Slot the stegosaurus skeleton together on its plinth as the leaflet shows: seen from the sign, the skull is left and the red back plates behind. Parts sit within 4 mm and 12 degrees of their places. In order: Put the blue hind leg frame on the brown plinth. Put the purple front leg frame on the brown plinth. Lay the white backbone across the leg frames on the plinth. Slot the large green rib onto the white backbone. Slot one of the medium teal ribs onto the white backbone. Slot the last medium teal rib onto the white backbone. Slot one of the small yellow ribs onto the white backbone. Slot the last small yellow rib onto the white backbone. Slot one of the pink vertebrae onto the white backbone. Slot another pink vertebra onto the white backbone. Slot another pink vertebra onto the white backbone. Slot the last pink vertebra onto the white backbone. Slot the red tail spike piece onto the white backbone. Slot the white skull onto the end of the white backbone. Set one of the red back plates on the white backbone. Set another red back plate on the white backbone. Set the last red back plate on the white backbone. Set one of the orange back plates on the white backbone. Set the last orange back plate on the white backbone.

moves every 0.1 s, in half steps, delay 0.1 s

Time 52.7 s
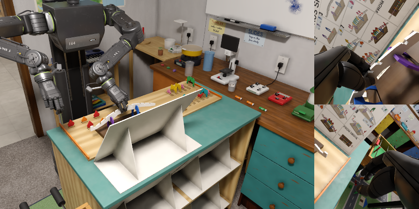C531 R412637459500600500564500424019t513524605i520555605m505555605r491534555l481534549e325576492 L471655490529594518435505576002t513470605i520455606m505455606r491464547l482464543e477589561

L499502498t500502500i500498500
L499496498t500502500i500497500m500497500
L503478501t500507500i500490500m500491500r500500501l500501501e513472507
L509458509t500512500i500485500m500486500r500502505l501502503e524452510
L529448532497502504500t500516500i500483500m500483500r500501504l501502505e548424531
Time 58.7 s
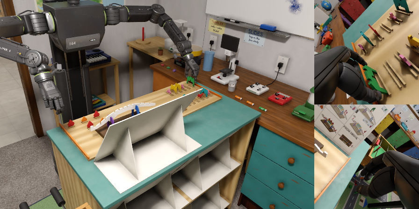C531 R412637459500600500564500424019t513524605i520555605m505555605r491534555l481534549e325576493 L562667606500600500436500577037t512495604i513427605m505463561r492466555l482467549e505586670

Lm500500497l500500498
Lr500500498l500500498
Lm500500497r500500498
Ll500499498
L498496496
L497488495r500499499
L489468483
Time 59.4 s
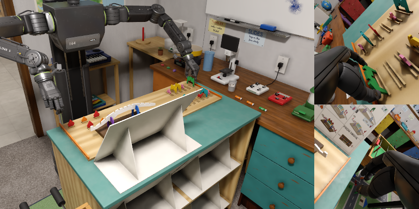C531 R412637459500600500564500424019t513524605i520555605m505555605r491534555l481534549e325576492 L562667606500600500436500577037t512494604i513427605m505463556r492466550l482466545e504586671

L475448466
L454436441
L436432416
L424436398
L418444390
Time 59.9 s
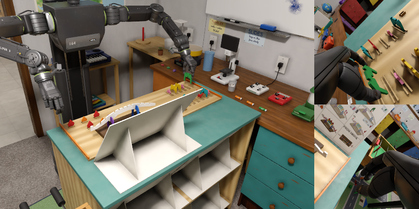C531 R411637459500600500564500424019t513524605i520555605m505555605r491534555l481534549e325576493 L553655594500600500436500577037t512494604i513427605m505463556r492465550l482466545e504585672

L416450386
L413454386
L412458384
L411460382e536484428
L411464382e536478415
